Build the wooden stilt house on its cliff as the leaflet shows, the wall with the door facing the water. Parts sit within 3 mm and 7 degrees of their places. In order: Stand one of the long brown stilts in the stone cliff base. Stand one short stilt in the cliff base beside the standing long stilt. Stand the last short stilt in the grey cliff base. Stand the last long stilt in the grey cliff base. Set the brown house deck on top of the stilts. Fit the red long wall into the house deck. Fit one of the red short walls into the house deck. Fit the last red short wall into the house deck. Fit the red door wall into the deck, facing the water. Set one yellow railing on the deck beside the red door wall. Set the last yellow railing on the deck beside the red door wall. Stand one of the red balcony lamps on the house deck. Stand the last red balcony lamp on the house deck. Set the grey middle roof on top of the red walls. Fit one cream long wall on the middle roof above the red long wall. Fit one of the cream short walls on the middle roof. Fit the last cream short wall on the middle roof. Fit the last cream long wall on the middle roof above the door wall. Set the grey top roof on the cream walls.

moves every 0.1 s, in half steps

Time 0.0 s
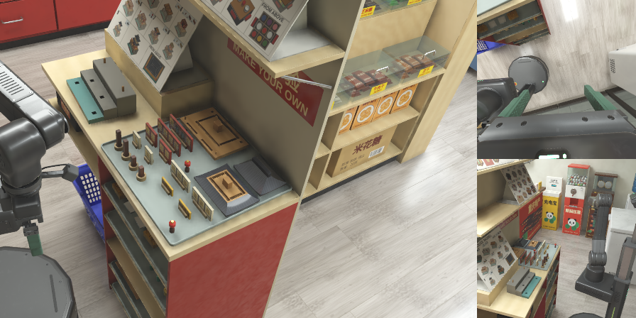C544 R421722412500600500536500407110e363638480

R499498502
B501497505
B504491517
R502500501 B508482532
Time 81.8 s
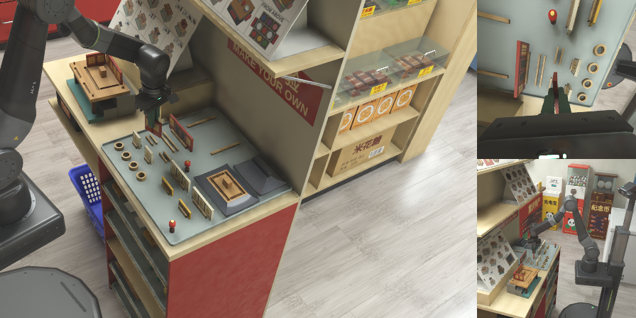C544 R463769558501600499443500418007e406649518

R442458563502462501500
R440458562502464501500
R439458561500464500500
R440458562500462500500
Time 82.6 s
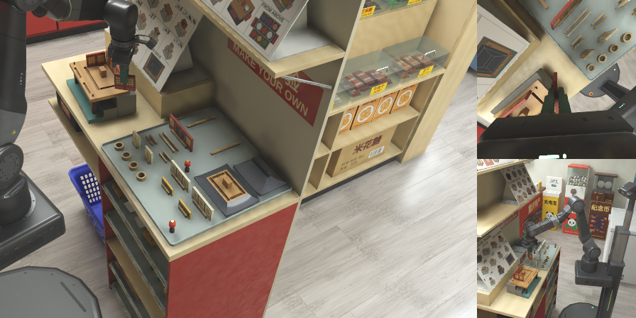C544 R437751586501600500497500400007e391645521

R444468557502462501500
R450480551502464501500
R460500542500464500500
R471520530500464500500
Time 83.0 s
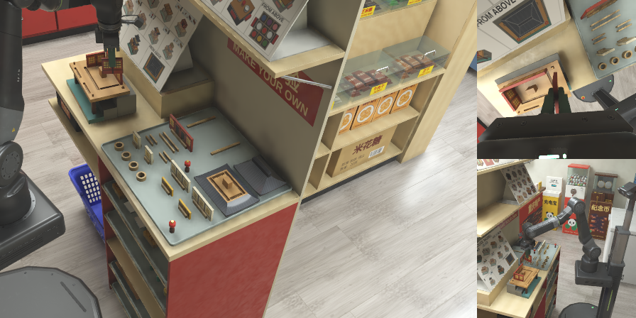C544 R426747598501600500526500403007e387647526

R481544518500464500500
R489558509500468500500
R495552503502476501500
R498538499502486501500
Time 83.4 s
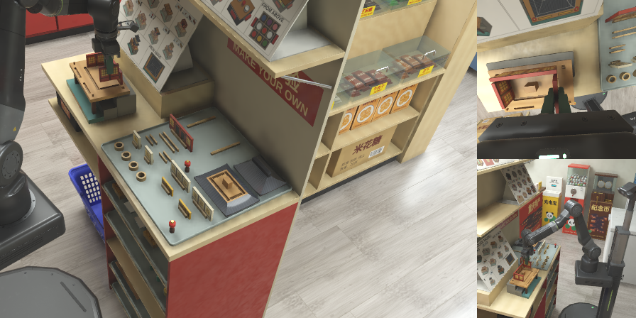C544 R424758602500600500548500412007e387650532

R501520496500494500500
R500504497
hold
hold
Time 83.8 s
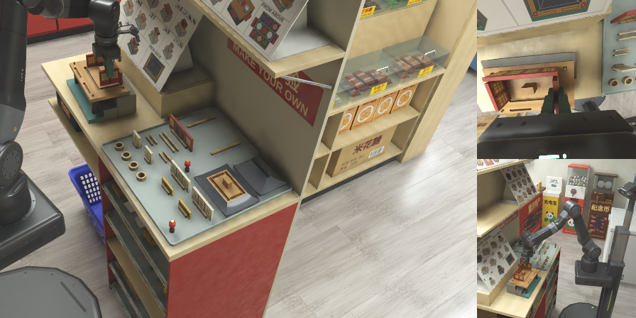C544 R424761602500600500550500414007e387651533

R500498497
hold
R501498496
R501498493
hold
R500498497
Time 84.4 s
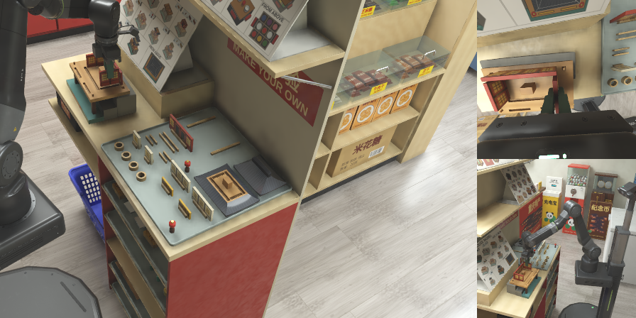C544 R424761601500600500550500414007e387651533

hold
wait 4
R500506497
R498512496502500501500
R497512497
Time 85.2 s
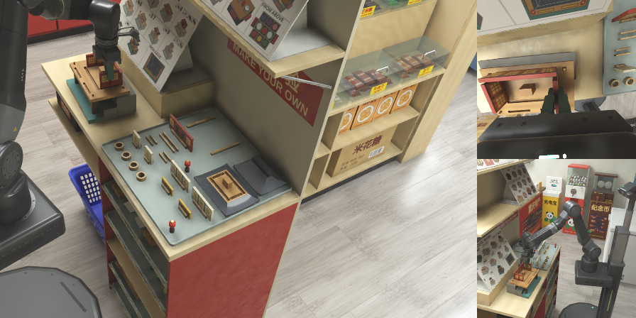C544 R424763601500600500550500414007e388651534

R498510496
R500512497
R500514497
hold
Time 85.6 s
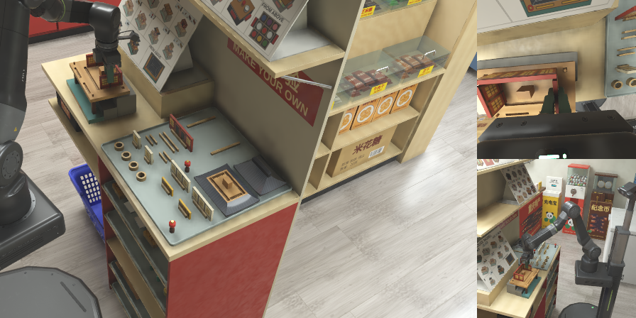C544 R424766601500600500550500414007e388652535

hold
R500500497
hold
hold
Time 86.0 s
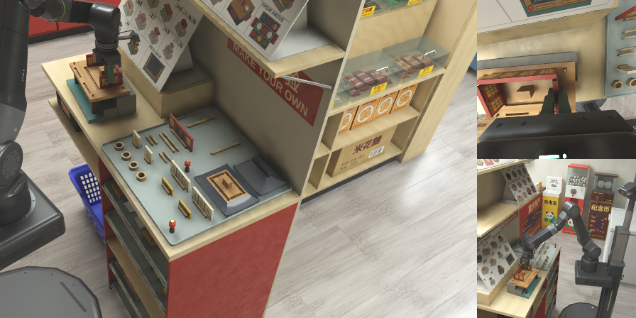C544 R424766601500600500550501414007e388652535

hold
hold
R500500497500500500510
R500500497500500500509
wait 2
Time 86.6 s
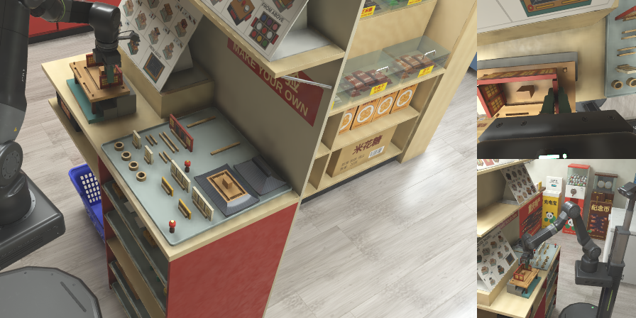C544 R424766601500600500550501414011e388652535

hold
hold
R500494497
R500478497
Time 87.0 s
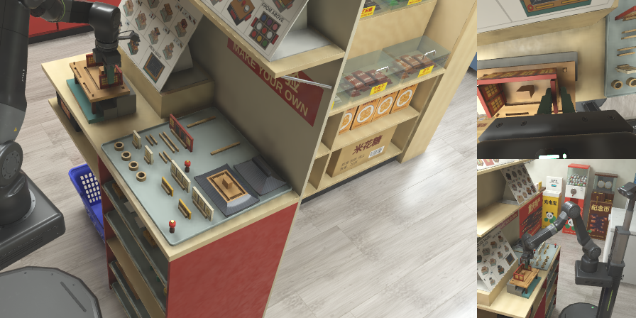C544 R424765601499600500550500414016e388652535

R500460497500504500516
R504448495500514500500
R512450492500524500500
R523466486500532500500
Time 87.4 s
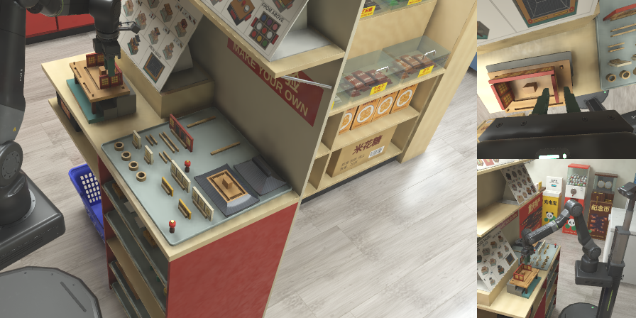C544 R425756600500600500541500409032e387649530

R536484481500534500500
R549500474500536500500
R556510469500536500500
R559516469500534500500
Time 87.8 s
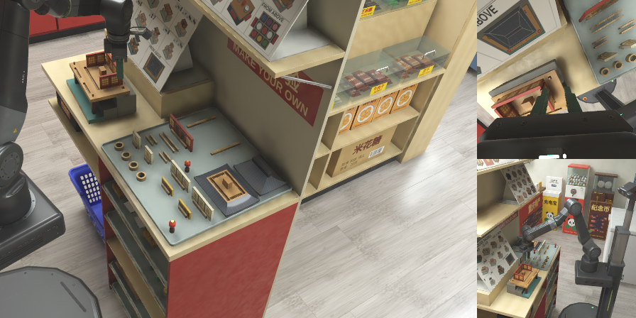C544 R435755595499600500515500401032e392649529

R559516469500534500500
R557516468498536499500
R557514468500536497500
R558514471501534498500
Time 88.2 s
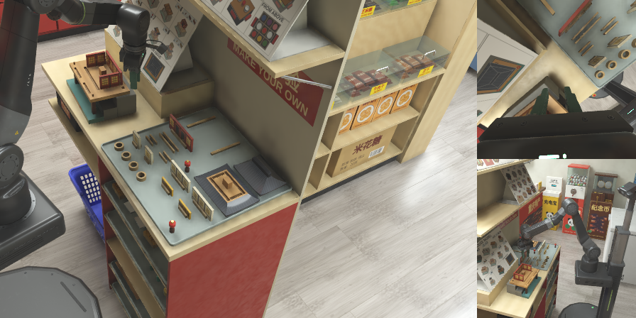C544 R448759589500600500488500401032e398651529

R558516471500534500500
R558516471500536500500
R557516468500536500500
R557514468500534500500
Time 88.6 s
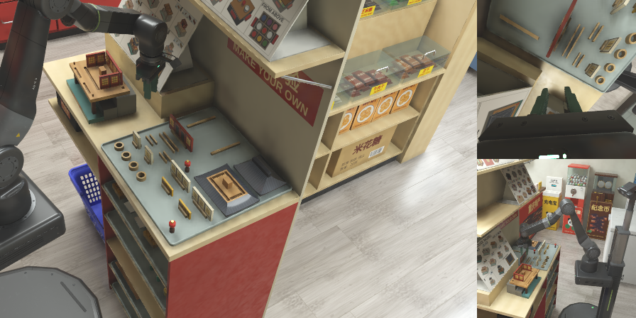C544 R461763583499600500461500408032e405653529

R556514469498534499500
R558516471500536497500
R558516471501536498500
R556516469500534500500
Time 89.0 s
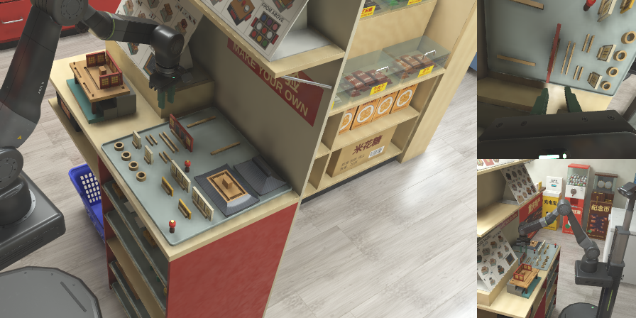C544 R474766576500600500438500422032e413656529

R551518473500534500500
R540526479500532500500
R526530486501526498500
R511528494500516497500
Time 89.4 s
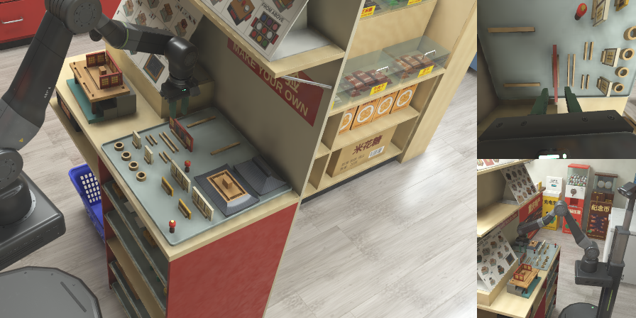C544 R484772572500600500421500439032e420660529

R501522496498508499500
R498510499500504500500
hold
hold
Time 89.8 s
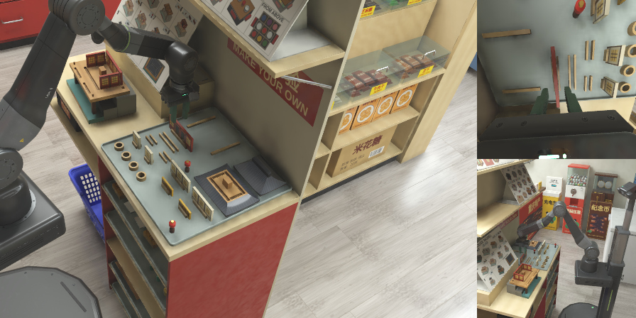C544 R484775571500600500418500442032e421662530

hold
hold
R497498500
hold
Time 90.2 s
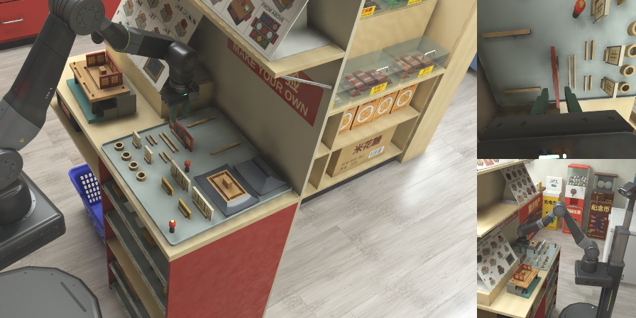C544 R484775572500600500418500442032e421662530

R497498500
hold
hold
hold
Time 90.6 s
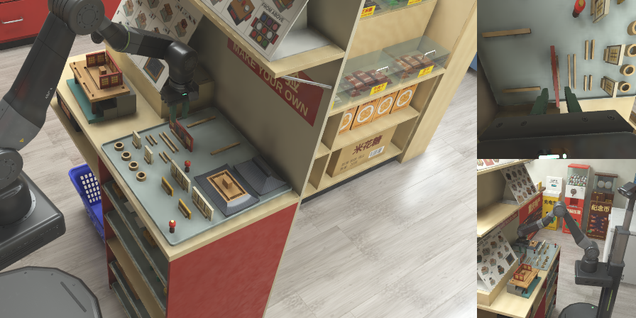C544 R484775572500600500419500442032e421662530

R498510499
R498522499
R499532502
R499538502
